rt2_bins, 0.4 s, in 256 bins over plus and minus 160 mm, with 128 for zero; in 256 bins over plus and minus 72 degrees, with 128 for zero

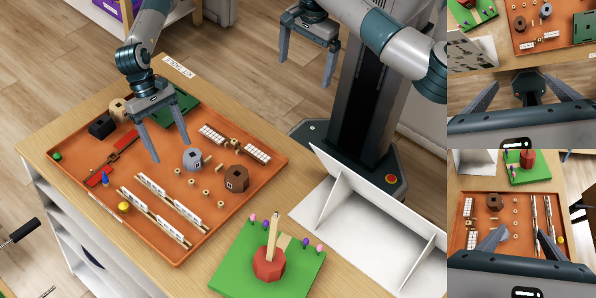R 780 -116 928, 6 52 -85, 99 -13 -1, 88. L 457 51 1104, 0 0 -100, 0 -100 0, 128. Base. Camera 1367 624 2042, -47 -44 -77, -69 72 1

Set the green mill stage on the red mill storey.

0 136 75 126 123 128 130 95 140 107 115 127 128 154 83 128 128 128
